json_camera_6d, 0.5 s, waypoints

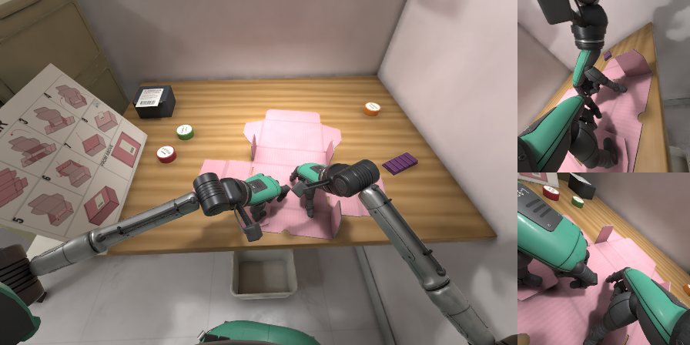R 114 60 622, -9 64 76, -30 -75 59, 76, tips 15 -17 120, 15 105 124, 6 44 74, -10 40 66, -21 39 60. L 34 92 596, 16 54 83, -78 59 -22, 25, tips 19 -19 106, 16 -75 108, 6 -43 74, -10 -40 66, -21 -39 60. Base. Head 8 45. Camera 529, -1 -64 -77
{"right": {"position": [0.114, 0.060, 0.622], "rotation": [-0.948, 0.175, -0.265, -0.303, -0.747, 0.592], "gripper": 0.076, "thumb": [0.015, -0.017, 0.120], "index": [0.015, 0.105, 0.124], "middle": [0.006, 0.044, 0.074], "ring": [-0.010, 0.040, 0.066], "little": [-0.021, 0.039, 0.060]}, "left": {"position": [0.034, 0.092, 0.596], "rotation": [0.606, 0.608, -0.513, -0.778, 0.586, -0.225], "gripper": 0.025, "thumb": [0.019, -0.019, 0.106], "index": [0.016, -0.075, 0.108], "middle": [0.006, -0.043, 0.074], "ring": [-0.010, -0.040, 0.066], "little": [-0.021, -0.039, 0.060]}, "base": [0.000, 0.000, 0.000], "head": [0.148, 0.788]}

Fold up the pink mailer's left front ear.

{"right": {"position": [0.116, 0.067, 0.627], "rotation": [-0.945, 0.182, -0.270, -0.312, -0.745, 0.589], "gripper": 0.075, "thumb": [0.014, -0.015, 0.121], "index": [0.015, 0.105, 0.124], "middle": [0.006, 0.044, 0.074], "ring": [-0.010, 0.040, 0.066], "little": [-0.021, 0.039, 0.060]}, "left": {"position": [0.028, 0.083, 0.586], "rotation": [0.607, 0.609, -0.511, -0.778, 0.587, -0.224], "gripper": 0.025, "thumb": [0.018, -0.018, 0.107], "index": [0.016, -0.074, 0.107], "middle": [0.006, -0.043, 0.075], "ring": [-0.010, -0.041, 0.066], "little": [-0.021, -0.038, 0.059]}, "base": [0.000, 0.000, 0.000], "head": [0.146, 0.787]}
